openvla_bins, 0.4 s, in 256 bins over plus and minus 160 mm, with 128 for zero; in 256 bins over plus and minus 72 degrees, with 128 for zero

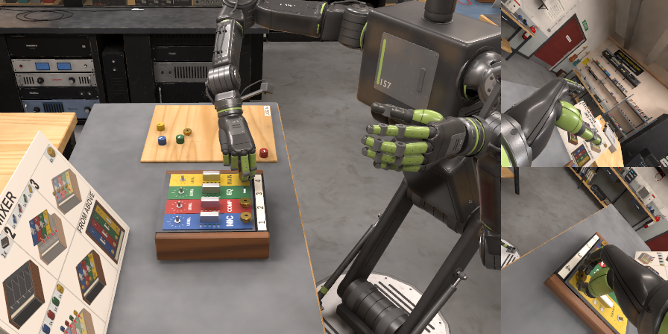R -16 13 1224, 0 83 56, 30 53 -79, 17, tips 14 31 124, 24 62 126, 6 63 124, -10 40 60, -21 40 55. L 188 -70 767, -95 -25 18, 28 -41 87, 96, tips 15 12 123, 21 -106 124, 4 -106 125, -13 -107 122, -28 -104 102. Base. Camera 782, 2 -83 -55

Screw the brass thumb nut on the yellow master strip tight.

128 128 128 127 166 153 6 128 128 127 128 128 128 128 128 128 128 129 127 128 129 126 128 128 128 128 128 128 255 128 128 128 128 128 128 128 128 128 128 128 128 128 128 128 128 128 128
